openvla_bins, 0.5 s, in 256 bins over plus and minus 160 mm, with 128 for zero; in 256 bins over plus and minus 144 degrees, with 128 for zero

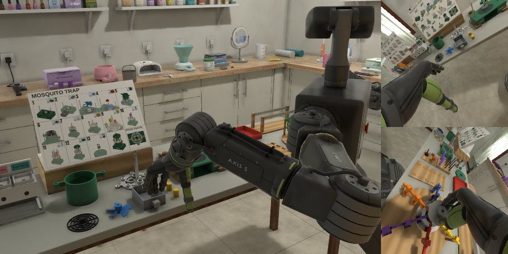R 594 -73 1690, 3 94 33, -96 11 -25, 23, tips 16 28 124, 21 66 126, 4 64 125, -13 59 122, -28 61 109. L -39 165 824, 3 94 33, 64 24 -73, 96, tips 15 12 123, 21 -106 124, 4 -106 125, -13 -107 122, -28 -104 102. Base. Camera 646, -2 -94 -33

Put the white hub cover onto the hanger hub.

133 135 126 128 128 128 19 128 128 128 128 128 128 128 128 128 128 128 128 128 128 128 128 128 128 128 128 128 255 128 128 128 128 128 128 128 128 128 128 128 128 128 128 128 128 128 128
